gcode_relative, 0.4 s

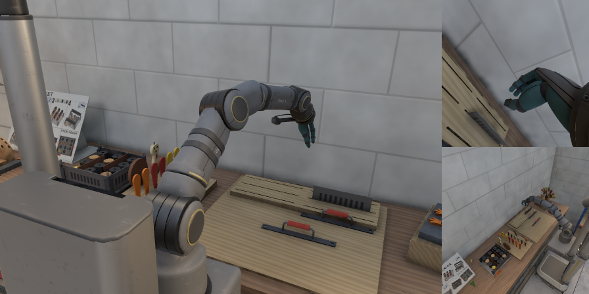R 701 -123 233, 13 -22 -97, 99 4 13, 17, tips 13 25 105, 18 55 106, 4 54 106. Base. Camera -414 -315 657, 84 38 -38, 42 -91 1

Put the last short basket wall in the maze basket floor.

G91 G1 X0.2 Y-1.3 Z-0.3 A0.0 B0.0 C0.0 S17.1
M100 (base) -0.3 -93.5 -0.1
